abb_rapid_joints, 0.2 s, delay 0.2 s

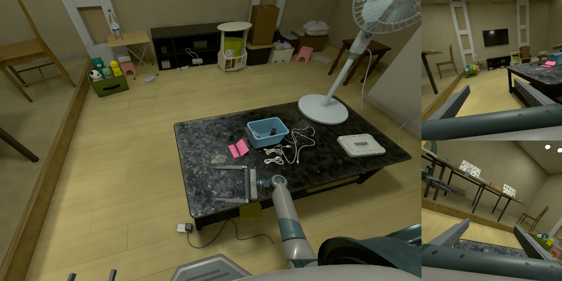R joints -2 6 15 83 93 -87 66, 485 -144 185, 30 95 -7, 92 -27 30, 128. L joints -42 -2 30 95 -45 51 -128, 273 366 141, 98 -16 -7, -16 -99 1, 128. Torso joints 615. Base. Head -14 49. Camera 126 -20 908, 64 -16 -75, -24 -97 0
T_ROB_R: MoveAbsJ [-1.7,6.5,14.9,83.4,93.0,-87.4,66.2], vmax, fine, tool0;
T_ROB_R: g_MoveTo 128.0;
T_ROB_L: MoveAbsJ [-41.6,-2.1,29.9,95.0,-45.5,50.6,-127.7], vmax, fine, tool0;
T_ROB_L: g_MoveTo 128.0;
Set_torso [615.2];
Set_base [0.0,0.0,0.0];
Set_head [-13.9,48.7];

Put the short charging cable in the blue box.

T_ROB_R: MoveAbsJ [-1.7,6.5,14.9,83.2,93.1,-87.5,66.1], vmax, fine, tool0;
T_ROB_L: MoveAbsJ [-41.7,-2.2,29.9,95.1,-45.6,50.5,-127.7], vmax, fine, tool0;
Set_base [-0.1,-17.4,0.5];
